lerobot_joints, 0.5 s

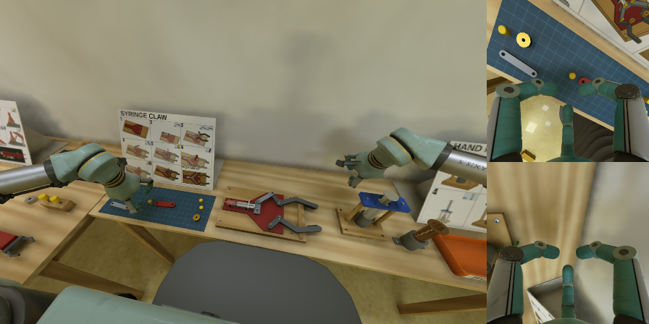R joints 92 56 -99 108 -141 84 -121, 572 -323 120, 44 -8 -89, 80 -42 43, 29, tips 0 -22 133, 19 11 132, -19 11 133. L joints 90 87 -104 127 -135 87 -11, 365 443 68, 19 8 -98, 86 -50 13, 36, tips 0 26 132, 22 -13 133, -23 -13 133. Torso joints 347. Base. Camera 105 15 582, 70 12 -71, 17 -98 0
{"right_j1.pos": 91.7, "right_j2.pos": 55.7, "right_j3.pos": -99.2, "right_j4.pos": 107.6, "right_j5.pos": -140.8, "right_j6.pos": 84.0, "right_j7.pos": -120.6, "right_grip.pos": 20, "right_thumb_x.pos": 0.0, "right_thumb_y.pos": -22.5, "right_thumb_z.pos": 132.8, "right_index_x.pos": 19.4, "right_index_y.pos": 10.9, "right_index_z.pos": 132.3, "right_middle_x.pos": -19.4, "right_middle_y.pos": 11.1, "right_middle_z.pos": 132.6, "left_j1.pos": 89.8, "left_j2.pos": 86.6, "left_j3.pos": -104.4, "left_j4.pos": 126.6, "left_j5.pos": -135.4, "left_j6.pos": 86.7, "left_j7.pos": -11.2, "left_grip.pos": 25, "left_thumb_x.pos": 0.0, "left_thumb_y.pos": 26.2, "left_thumb_z.pos": 132.2, "left_index_x.pos": 22.1, "left_index_y.pos": -12.8, "left_index_z.pos": 132.9, "left_middle_x.pos": -22.6, "left_middle_y.pos": -13.0, "left_middle_z.pos": 132.8, "t1.pos": 347.1, "forward.pos": 0.0, "left.pos": 0.0, "turn_left.pos": 0.0}

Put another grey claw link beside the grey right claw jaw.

{"right_j1.pos": 91.7, "right_j2.pos": 55.7, "right_j3.pos": -99.2, "right_j4.pos": 107.5, "right_j5.pos": -140.8, "right_j6.pos": 84.0, "right_j7.pos": -120.6, "right_grip.pos": 21, "right_thumb_x.pos": 0.0, "right_thumb_y.pos": -23.1, "right_thumb_z.pos": 132.1, "right_index_x.pos": 19.4, "right_index_y.pos": 11.1, "right_index_z.pos": 132.3, "right_middle_x.pos": -18.9, "right_middle_y.pos": 11.4, "right_middle_z.pos": 132.3, "left_j1.pos": 89.2, "left_j2.pos": 90.0, "left_j3.pos": -102.0, "left_j4.pos": 110.8, "left_j5.pos": -123.5, "left_j6.pos": 90.3, "left_j7.pos": -16.6, "left_grip.pos": 25, "left_thumb_x.pos": 0.0, "left_thumb_y.pos": 26.3, "left_thumb_z.pos": 132.7, "left_index_x.pos": 22.4, "left_index_y.pos": -12.9, "left_index_z.pos": 133.0, "left_middle_x.pos": -22.3, "left_middle_y.pos": -13.4, "left_middle_z.pos": 132.9, "t1.pos": 347.1, "forward.pos": 0.0, "left.pos": 0.0, "turn_left.pos": 0.0}
